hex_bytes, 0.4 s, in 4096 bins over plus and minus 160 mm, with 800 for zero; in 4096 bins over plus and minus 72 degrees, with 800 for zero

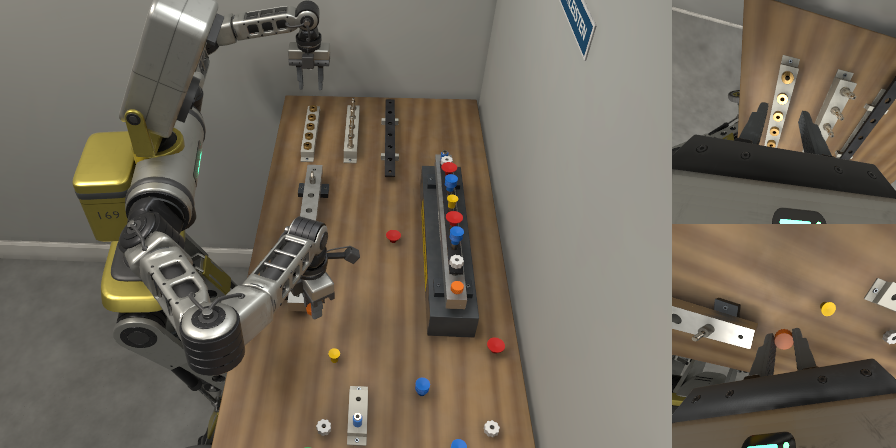R -63 1023 778, 1 100 0, 48 -1 -88, 24. L -87 982 1534, 0 100 0, 100 0 -6, 44. Base. Camera 1113, -1 71 70, 100 2 0

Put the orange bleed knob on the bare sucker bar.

8174CE8168018056D0DE280080080080080080099C800800800
